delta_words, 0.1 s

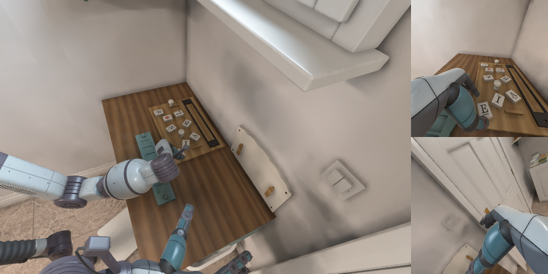R 55 432 93, 53 40 75, 78 10 -61, 119, tips 21 -14 152, 30 130 154, 6 130 155. L -73 786 533, 40 82 42, 72 1 -70, 37, tips 21 -18 153, 21 -98 155, 9 -54 93. Base. Camera 855, 7 78 62, 100 -9 0

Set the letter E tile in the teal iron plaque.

R right 0t500500500 L down 3 away 2 tipaway 0t500500500i500500500m500500500 B500500500
